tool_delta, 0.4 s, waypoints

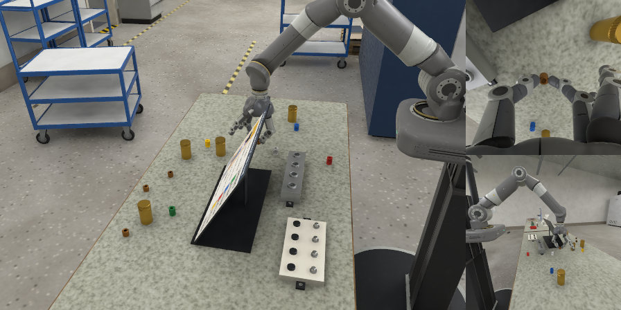R 86 782 1359, -1 100 0, -80 -1 60, 15, tips 0 -19 175, 30 109 169, 0 19 177, -30 109 169. Base. Camera 854, -1 54 84, 100 2 0

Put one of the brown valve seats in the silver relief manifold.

R457429454501500503485t500508497i500495503m500489496r500495503
